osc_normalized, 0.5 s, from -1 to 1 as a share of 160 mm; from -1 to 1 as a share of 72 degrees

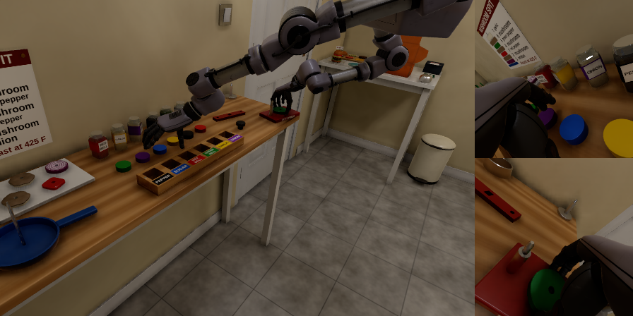R 188 -358 897, -1 -1 -100, 56 -83 0, 58, tips 15 12 124, 24 84 125, 5 85 125, -14 78 122, -35 78 109. L 676 -22 900, 22 -5 -97, -97 -14 -21, 96, tips 15 12 123, 26 -105 124, 5 -106 125, -16 -106 122, -40 -102 103. Base. Camera 594 870 1383, -16 -84 -51, -99 14 8

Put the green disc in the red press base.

[0.000, 0.001, -0.017, 0.000, 0.000, 0.000, 0.11, -0.010, -0.058, 0.012, 0.003, 0.035, 0.005, 0.000, 0.026, 0.007, 0.000, 0.000, 0.000, 0.000, 0.000, 0.000, 0.022, 0.005, 0.025, 0.000, -0.005, 0.000, -1.00, 0.000, 0.000, 0.000, 0.000, 0.000, 0.000, 0.000, 0.000, 0.000, 0.000, 0.000, 0.000, 0.000, 0.000, 0.000, 0.000, 0.000, 0.000]
